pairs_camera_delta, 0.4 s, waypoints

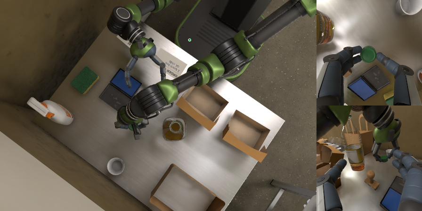R -41 -83 1122, 11 99 -6, -99 11 -2, 102, tips 0 -60 145, 12 59 146, -12 59 147. L -94 71 1178, -2 33 94, -97 21 -9, 29, tips 0 23 145, 12 -24 146, -12 -23 146. Camera 1258, 0 -13 -99

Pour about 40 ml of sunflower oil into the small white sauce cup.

R: position x=+25 y=+57 z=-34 rotation rx=+1.6 ry=-1.7 rz=-13.9 grip=-1 thumb thumb_x=+0 thumb_y=+0 thumb_z=+0 index index_x=+0 index_y=+0 index_z=+0 middle middle_x=+0 middle_y=+0 middle_z=+0 | L: position x=-1 y=+26 z=-107 rotation rx=+1.9 ry=-16.1 rz=+10.6 grip=-15 thumb thumb_x=+0 thumb_y=-8 thumb_z=-2 index index_x=+0 index_y=+7 index_z=-2 middle middle_x=+0 middle_y=+6 middle_z=-2
